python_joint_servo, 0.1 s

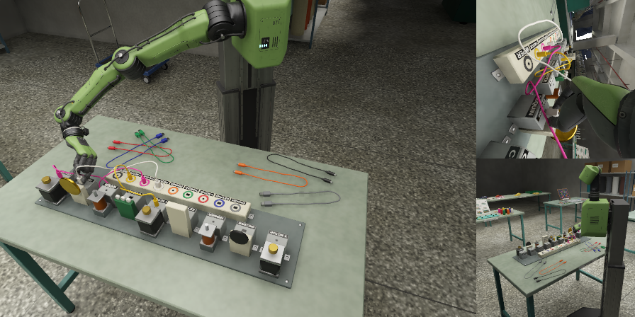R joints -33 69 30 67 10, 246 -726 98, 57 -42 -70, 66 75 9, 6, tips 15 32 124, 16 63 126, 6 43 69, -10 40 62. Torso joints 754. Base. Camera 1090 -435 796, -72 23 -66, 32 95 -1
arm.servo_j([-0.581, 1.203, 0.523, 1.171, 0.174])
arm.gripper.move(0.006)
arm.move_thumb(0.015, 0.032, 0.124)
arm.move_index(0.016, 0.063, 0.126)
arm.move_middle(0.006, 0.043, 0.069)
arm.move_ring(-0.010, 0.040, 0.062)
torso.move(0.754)
base.move(0.000, 0.000, 0.000)

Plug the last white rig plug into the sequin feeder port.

arm.servo_j([-0.587, 1.212, 0.524, 1.175, 0.171])
arm.gripper.move(0.014)
arm.move_thumb(0.015, 0.026, 0.124)
arm.move_index(0.014, 0.068, 0.125)
arm.move_middle(0.006, 0.043, 0.071)
arm.move_ring(-0.010, 0.040, 0.068)
